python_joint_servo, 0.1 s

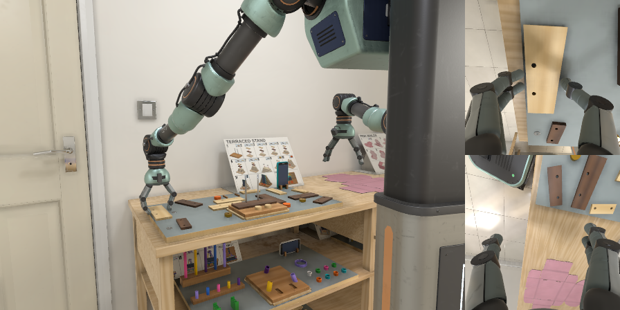R joints 11 -9 101 -9 -111 -32, 467 -191 187, 0 0 -100, 87 50 0, 126, tips 0 -75 146, 12 74 147, -12 74 147. L joints 30 31 31 29 -68 77, 476 553 38, 0 0 -100, 27 -96 0, 58, tips 0 38 146, 12 -37 147, -12 -37 146. Torso joints 870. Base. Camera -530 491 326, 97 -21 -10, -21 -98 -2
right.servo_j([0.190, -0.157, 1.760, -0.165, -1.942, -0.553])
right.gripper.move(0.126)
right.move_thumb(0.000, -0.075, 0.146)
right.move_index(0.012, 0.074, 0.147)
right.move_middle(-0.012, 0.074, 0.147)
left.servo_j([0.522, 0.546, 0.545, 0.506, -1.189, 1.341])
left.gripper.move(0.058)
left.move_thumb(0.000, 0.038, 0.146)
left.move_index(0.012, -0.037, 0.147)
left.move_middle(-0.012, -0.037, 0.146)
torso.move(0.870)
base.move(0.000, 0.000, 0.000)

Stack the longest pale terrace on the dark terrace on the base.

right.servo_j([0.190, -0.157, 1.759, -0.164, -1.942, -0.553])
left.servo_j([0.531, 0.543, 0.529, 0.502, -1.180, 1.336])
left.gripper.move(0.059)
left.move_middle(-0.012, -0.038, 0.147)
